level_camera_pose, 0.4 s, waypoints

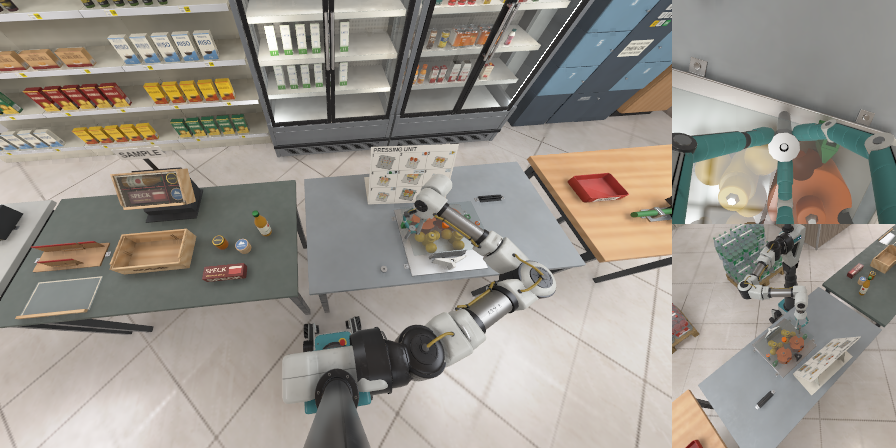R 341 902 477, 0 100 0, 12 0 99, 23, tips 0 -17 199, 16 7 199, -16 11 199. Base. Camera 1015, 0 87 49, 100 0 0
R585725369500600500512500599023t500500500i500500500m500500500 B500500500

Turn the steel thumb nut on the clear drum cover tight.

R586725370500600501593500537008t500515495i477494492m519485492
